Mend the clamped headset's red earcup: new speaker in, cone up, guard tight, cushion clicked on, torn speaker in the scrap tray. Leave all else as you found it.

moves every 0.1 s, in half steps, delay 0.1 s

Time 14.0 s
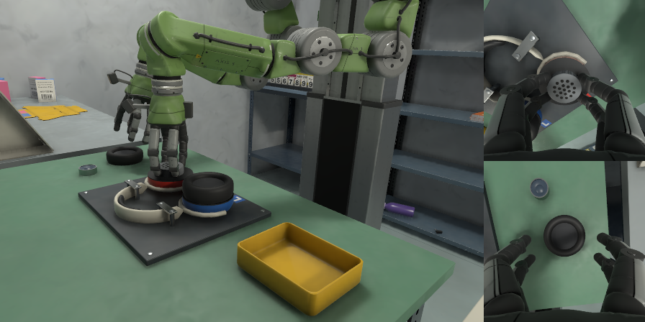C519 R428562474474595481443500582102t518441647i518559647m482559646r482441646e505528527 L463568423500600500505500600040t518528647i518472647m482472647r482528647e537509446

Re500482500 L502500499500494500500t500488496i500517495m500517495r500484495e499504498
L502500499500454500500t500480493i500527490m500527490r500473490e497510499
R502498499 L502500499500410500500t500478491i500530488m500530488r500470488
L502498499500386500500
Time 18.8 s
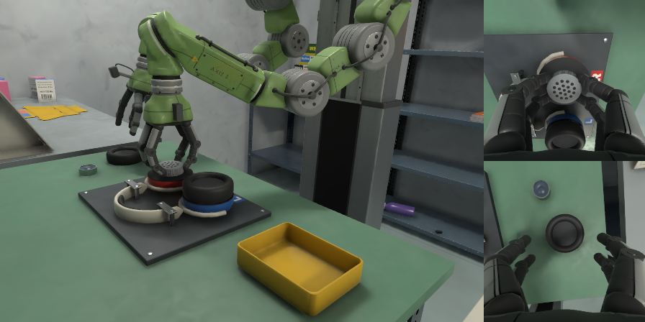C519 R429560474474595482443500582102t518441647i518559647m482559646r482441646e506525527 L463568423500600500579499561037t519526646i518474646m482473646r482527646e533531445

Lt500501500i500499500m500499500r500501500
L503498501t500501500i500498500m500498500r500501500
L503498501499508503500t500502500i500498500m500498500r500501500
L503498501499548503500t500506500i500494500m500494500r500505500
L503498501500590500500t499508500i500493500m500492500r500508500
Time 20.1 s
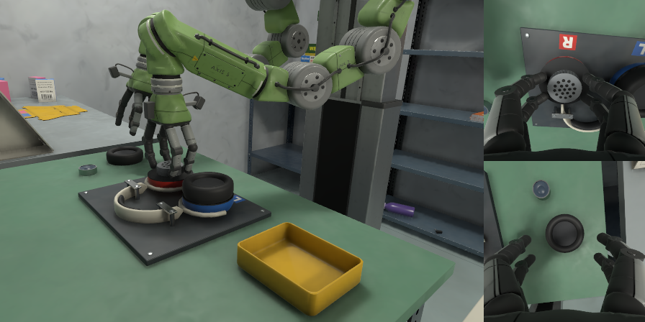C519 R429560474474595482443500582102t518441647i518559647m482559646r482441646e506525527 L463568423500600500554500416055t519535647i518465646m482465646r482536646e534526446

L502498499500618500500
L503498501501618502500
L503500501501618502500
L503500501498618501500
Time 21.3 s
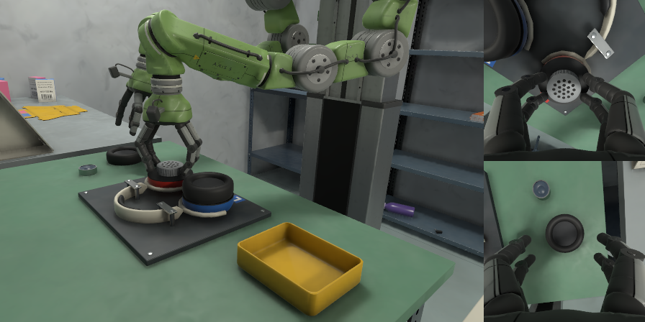C519 R429560474474595482443500582102t518441647i518559647m482559646r482441646e506525527 L463568423500600501405500531055t519535647i518465646m482465646r482536646e536517446

L502498499500504500500
L502500499
hold
hold
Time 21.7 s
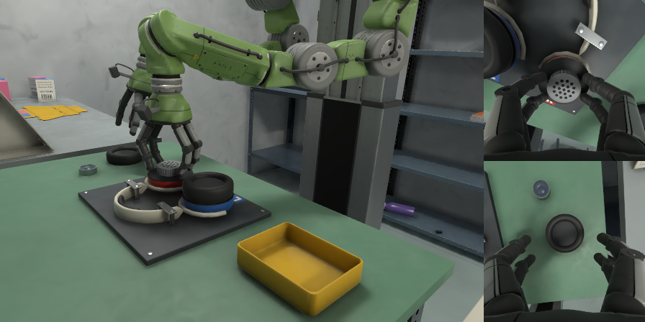C519 R429560474474595482443500582102t518441647i518559647m482559646r482441646e506526527 L463568423500600500407500536055t519535647i518465646m482465646r482536646e536517446

hold
L503498501500502500500t500495500i500505500m500505500r500495500
L503498501500506500500
Lt500495500i500505500m500505500r500495500
Lt500495500i500505500m500505500r500495500
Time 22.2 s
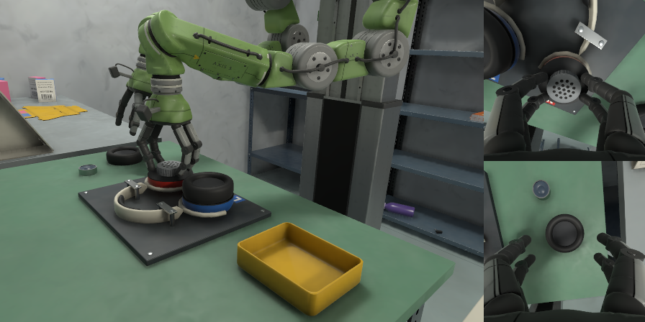C519 R429560474474595482443500582102t518441647i518559647m482559646r482441646e506525527 L463568423500600500407500538048t519532647i518468647m482468647r482533647e536517446

Lt500495500i500505500m500505500r500495500
Lt500495500i500501500m500501500r500495500
Lt500499500i500501500m500501500r500499500
Lt500493498i500511497m500511497r500490497
Lt500487496i500521494m500521494r500481494
L503498501501492502500t500482494i500527491m500527491r500475491
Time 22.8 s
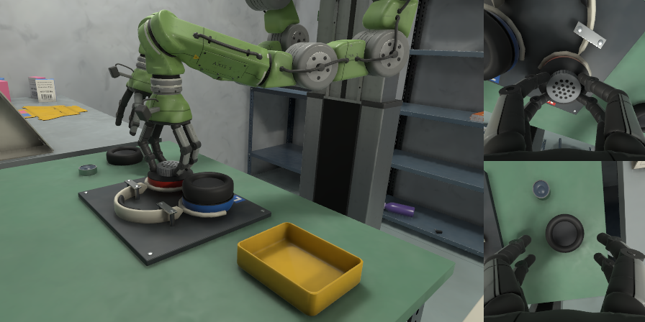C519 R429560474474595482443500582102t518441647i518559647m482559646r482441646e506526527 L463568423500600500408500539039t519527647i518471646m482472646r482527646e536517446

L503498501501452502500i500525492r500476492
L502498499500408500500t499483494
L502496499500382500500m500524492
L503496501500378500500
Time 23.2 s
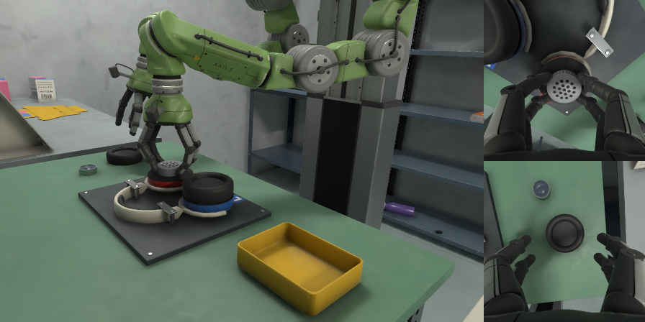C519 R429560474474595482443500582102t518441647i518559647m482559646r482441646e506525527 L463568423500600501400500508037t519526646i518473646m482473646r482526646e536518446

L503496501500376500500
L503496501500376500500
L503496501500378500500
L503496501500376500500
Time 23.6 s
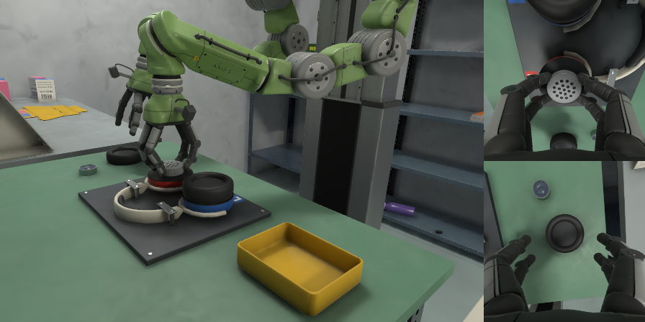C519 R429560474474595482443500582102t518441647i518559647m482559646r482441646e506526527 L463568423500600500437500422037t519526646i518473646m482473646r482526646e535523446

L503496501500376500500
L501496502500376500500
L501496502500378500500
L503496501500378500500
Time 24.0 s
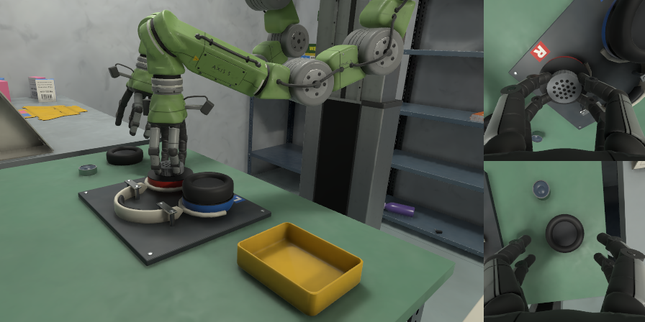C519 R429560474474595482443500582102t518441647i518559647m482559646r482441646e506525527 L463568423500600500509500400037t519526646i518473646m482473646r482526646e534526446

L503496501500376500500
L501496502500378500500
L501496502500378500500
L503496501501378502500
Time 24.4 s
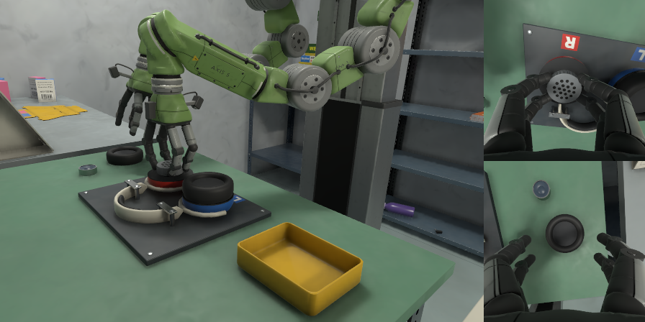C519 R429560474474595482443500582102t518441647i518559647m482559646r482441646e506525527 L463568423500600500581500442037t519526646i518473646m482473646r482526646e534528446

L502496499501378502500
L500496500500378500500e495502498
L501496502500378500500
L501496502500386500500
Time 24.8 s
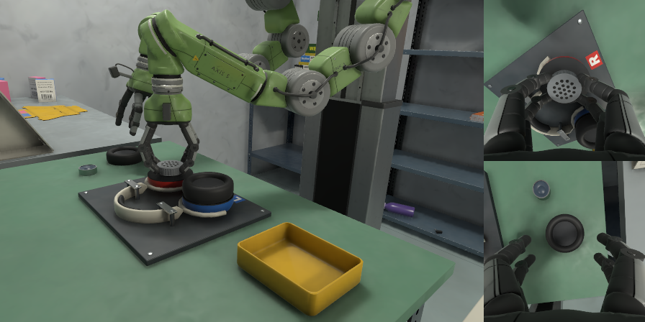C519 R429560474474595482443500582102t518441647i518559647m482559646r482441646e506525527 L463568423500600500594500534037t519526646i518473646m482473646r482526646e533530445

L502492499501424502500
L503488501
L504474503
L510460506500504500500
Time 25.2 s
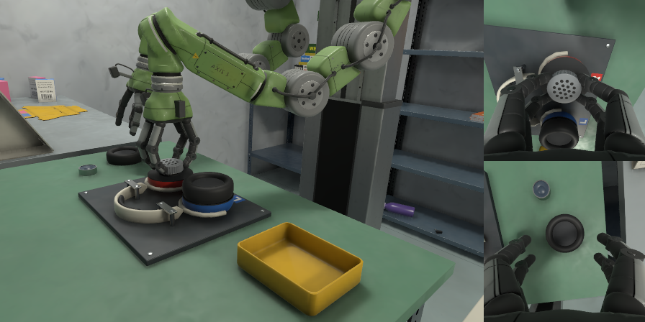C519 R429560474474595482443500582102t518441647i518559647m482559646r482441646e506525527 L463566423499600500570500571037t519526646i518473646m482473646r482526646e532530445

L530458521500512500500
L555468538499522498500
L574484554499530498500
L584496562502536499500
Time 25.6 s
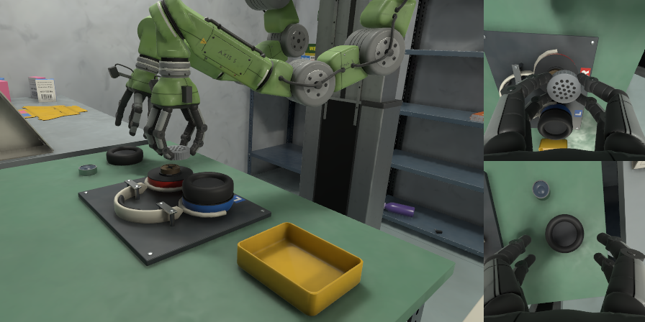C519 R429560474474595482443500582102t518441647i518559647m482559646r482441646e506525527 L468559427500600500575500566037t519526646i518473646m482473646r482526646e538525448

L588506565502538499500
L583514563502536499500
R502500499 L565540549499528498500
L545566534499520498500
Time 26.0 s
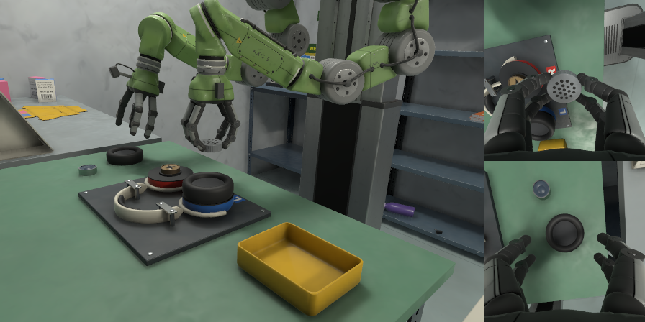C519 R429560474474595482443500582102t518441647i518559647m482559646r482441646e506525527 L487560441499600500590501543037t519526646i518473646m482473646r482526646e559528456

L524576518501512497500
L508570507
L501554502
L503538501
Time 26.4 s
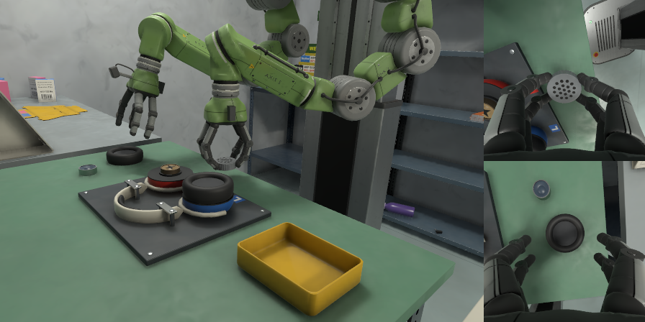C519 R429560474474595482443500582102t518441647i518559647m482559646r482441646e506525527 L491575444500600500593500536037t519526646i518473646m482473646r482526646e562537457

L503518501
hold
Le514460502
Le514460502
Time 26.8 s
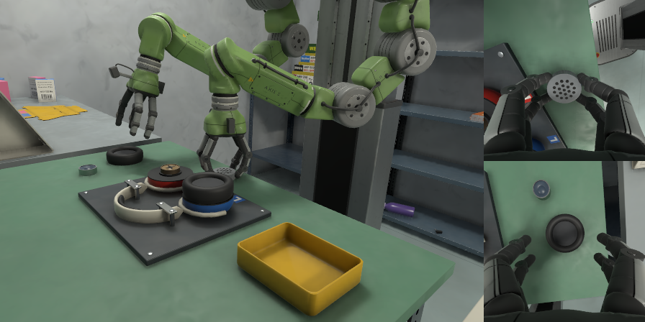C519 R429560474474595482443500582102t518441647i518559647m482559646r482441646e506525527 L491578445500600500593500536037t519526646i518473646m482473646r482526646e563539457

hold
hold
L503500501500496500500t500487496i500518495m500518495r500482495
L503500501500494500500t500496499i500506499m500506499r500494499
Lt500501500i500499500m500499500r500501500
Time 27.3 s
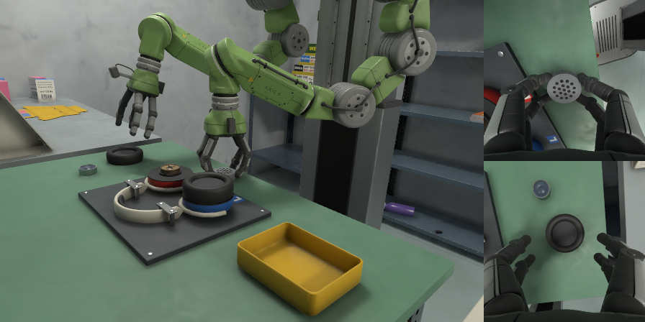C519 R429560474474595482443500582102t518441647i518559647m482559646r482441646e506525527 L491578445500600500592500538038t519526646i518473646m482473646r482527646e563539457

Lt500501500i500499500m500499500r500501500
Lt500502500i500499500m500499500r500501500
L503494501t500502500i500498500m500498500r500502500
L502468499t499506500i500495500m500495500r500505500
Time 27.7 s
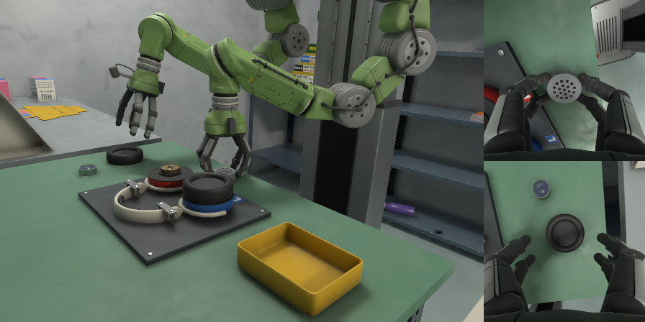C519 R429560474474595482443500582102t518441647i518559647m482559646r482441646e506525527 L491578445500600500592500539042t519529646i518471646m482471646r482529646e563539457

L500440500t499507500i500493500m500493500r500508500
L496418495501502502500t499505500i500495500m500495500r500506500
L489412490500508500500t500502500r500503500
L470426474500520500500
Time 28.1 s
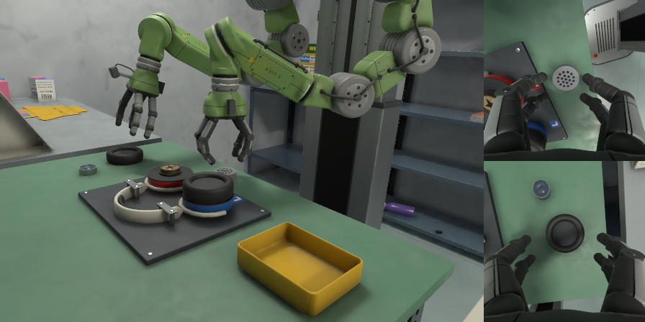C519 R429560474474595482443500582102t518441647i518559647m482559646r482441646e506525527 L489564443500600500593500537054t518535646i518465646m482465646r482536646e560529457

L454454464500530500500
L444478456500534500500
L443494454498534501500
L444500456498536501500
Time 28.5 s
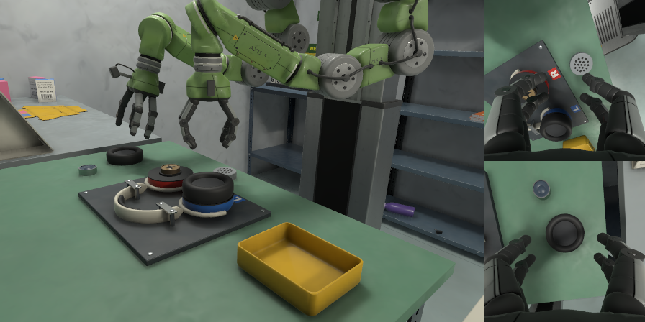C519 R429560474474595482443500582102t518441647i518559647m482559646r482441646e506525527 L479558435501600500599499515055t519535646i518465646m482465646r482535646e549522452

L445502458499536503500
L447502459499534503500
L451502461499530503500
L459502469501526502500
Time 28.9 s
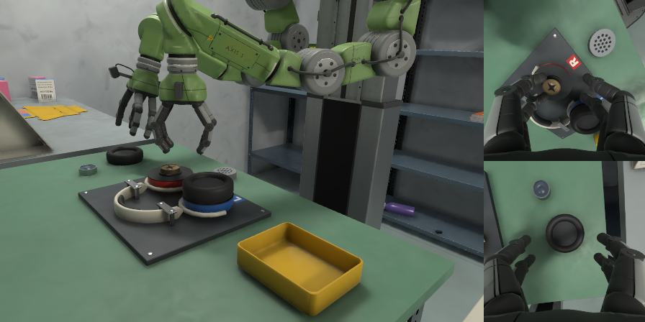C519 R429560474474595482443500582102t518441647i518559647m482559646r482441646e506525527 L468558426501600500600499491055t519535646i518465646m482465646r482535646e538519447

L468502475501520502500
L484502485499512503500
hold
hold
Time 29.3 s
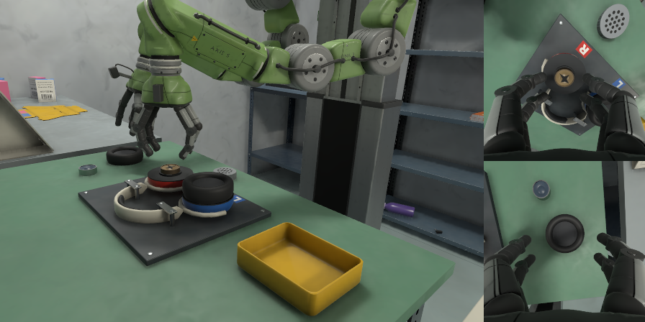C519 R429560474474595482443500582102t518441647i518559647m482559646r482441646e506525527 L463559423500600501598500482055t519535646i518465646m482465646r482535646e534517445

Le508454503
hold
hold
hold
hold
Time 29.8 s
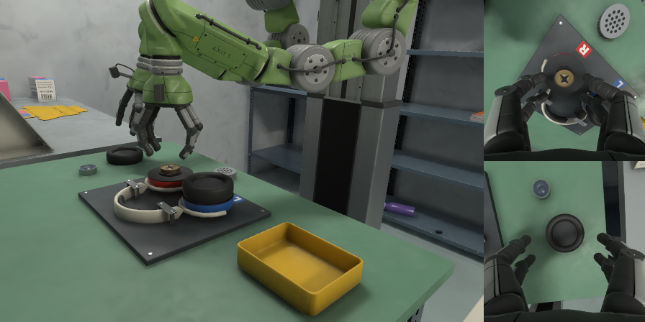C519 R429560474474595482443500582102t518441647i518559647m482559646r482441646e506525527 L463559423500600500598500482055t519535646i518465646m482465646r482535646e534518445

hold
Rt500504500i500498500m500497500r500503500 L503520501t500498500i500503500m500503500r500498500
Rt500509500i500492500m500491500r500509500 L503542501t500495500i500505500m500505500r500495500
Rt500512500i500489500m500488500r500512500 L503548501
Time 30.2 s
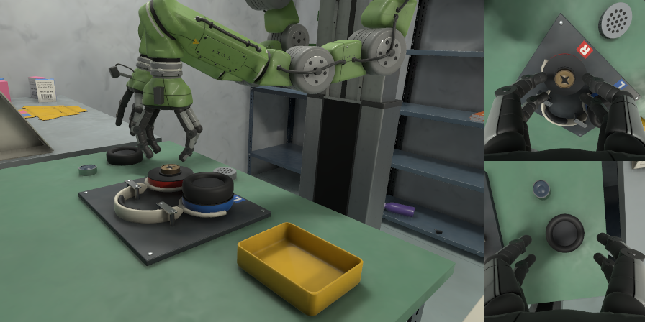C519 R429560474474595482443500582099t518443647i518558647m482557646r482443646e506525527 L463562423500600500598500482053t519534646i518466646m482466646r482535646e534519445

Rt500509500i500488500m500488500r500512500 L502536499t500495500i500505500m500505500r500495500
Rt500506500i500488500m500488500r500512500 L502520499t500495500i500505500m500505500r500495500
Rt500504500i500488500m500488500r500512500 Lt500495500i500505500m500505500
Rt500504500i500495500m500495500r500505500 Lt500495500i500505500m500505500r500495500
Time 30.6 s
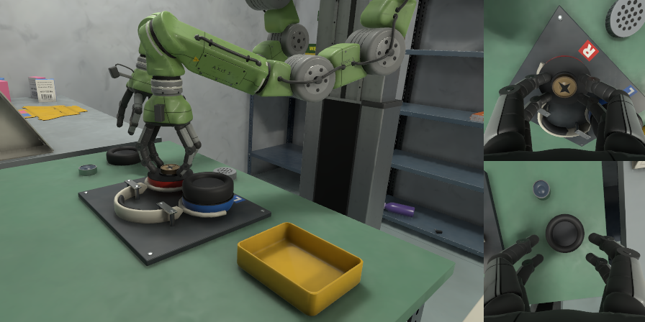C519 R429560474474595482443500582072t518454647i518542647m482541646r482459646e506525527 L463568423500600500598500482039t519527646i518472646m482473646r482528646e535523446

Rt500506500i500495500m500495500r500505500 Lt500495500i500505500m500505500r500496500
Rt500508500i500496500 Lt500495500i500505500m500505500r500496500
Rt500501500i500494500m500494500r500506500 L503500501t500495500i500505500m500505500r500496500
Rt500504500i500488499m500489499r500511499 Lt500496500i500505500m500505500r500496500
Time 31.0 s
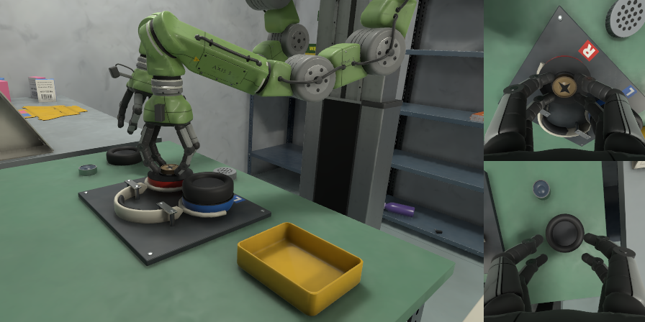C519 R429560474474595482443500582060t518461647i518537647m482537646r482463646e506525527 L463568423500600500598501482028t519521646i518477646m482478646r482524646e535523446

Rt500501500i500499500m500499500r500501500 Lt500496500i500505500m500505500r500496500
Rt500503500m500503500r500497500 Lt500495500i500505500m500505500r500496500
Ri500505500 Lt500501500i500501500m500499500r500496500
Lt500501500m500499500r500496501
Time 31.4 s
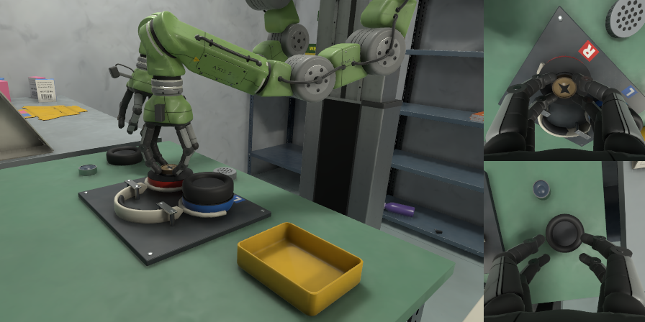C519 R429560474474595482443500582055t518463647i518535647m482535646r482465646e506525527 L463568423500600500598501482023t519519647i518480647m482481647r482520647e535523446

L503498501t500496498i500506498m500505498r500497499
L503494501t500491498i500511497m500511497r500492497
L503484501t500490497i500514495m500514496r500489495
L504464498t500493498i500512496m500512496r500490496
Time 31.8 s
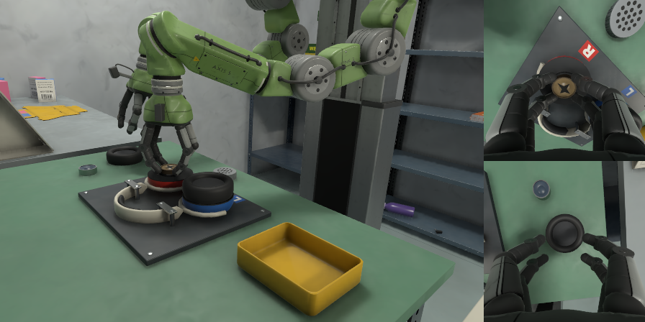C519 R429560474474595482443500582056t518464647i518536646m482536646r482464646e506525527 L463568423500600500598500482021t519517646i518480647m482481647r482519647e535523446

L508442494t499493497i500514495m500513495r500489496
L527440472496504502500t499492497i500510496m500511496r500492497
L545446450492508502500t499493497i500508497m500508497r500494498
L560470430490510502500m500509497
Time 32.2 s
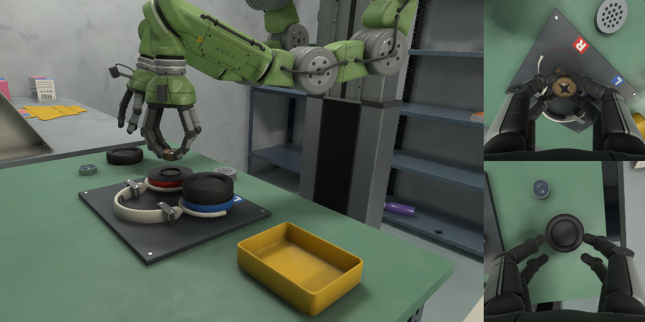C519 R429560474474595482443500582056t518464647i518536646m482536646r482464646e506525527 L468556418498600498598501479019t519517646i518482646m482483646r482518646e538518444

L568492419488510503500t500492497i500510497m500510496r500492497
L572504413486510504500t500491497i500511496m500512496r500491497
L572504413486512504500t500490497i500512496r500490497
L573504415486512504500m500512496
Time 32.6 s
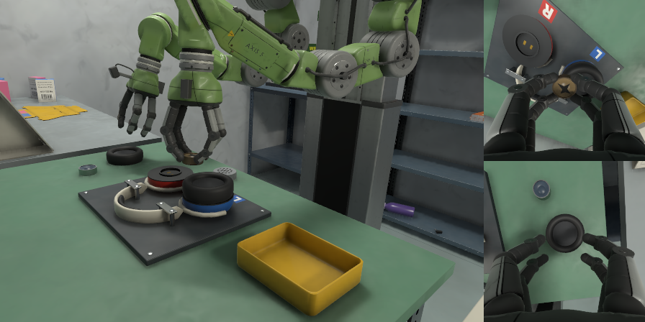C519 R429560474474595482443500582056t518464647i518536646m482536646r482464646e506525527 L481556401494599490596503472018t519516646i518482646m482483646r482517646e548521442

R499500498502500499500 L573506415486512504500e546516489
R487504482505498496500 L571506416486512504500e543516488
R473508462506496490500 L571506416486510504500e540516490
R463512445511496486500 L571506416486510504500e537516489
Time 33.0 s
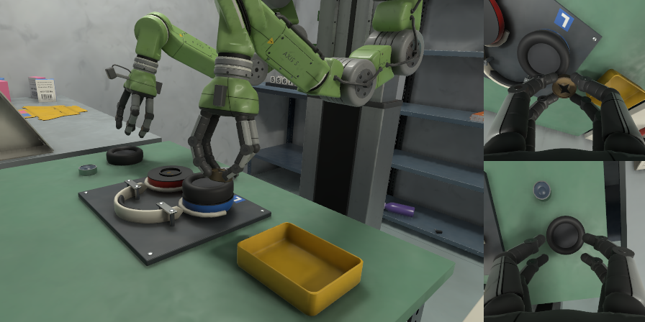C519 R427561471478596484442500581056t518464647i518536646m482536646r482464646e501524523 L496557383490598482593503463018t519516646i518482646m482483646r482517646e557525440

R455512433513494485500 L568506415486512504500e534512488
R451514428514494482500 L568510415488512503500
R452514430512494483500 L570514418488508503500
R456512435510494484500 L567522422490506502500
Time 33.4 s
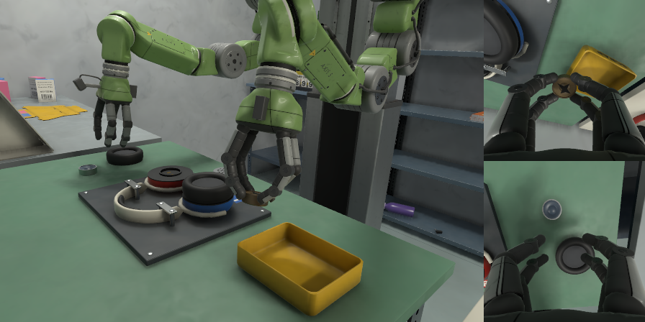C519 R417565456490599494439499579056t518464647i518536646m482536646r482464646e483516508 L509559365485596475590502456018t519516646i518482646m482483646r482517646e564528437

R461512441509494487500 L562532429
R468508451508494489500 L549532444
R476506463505496491500 L536528459
R486502480502498495500 L521516479
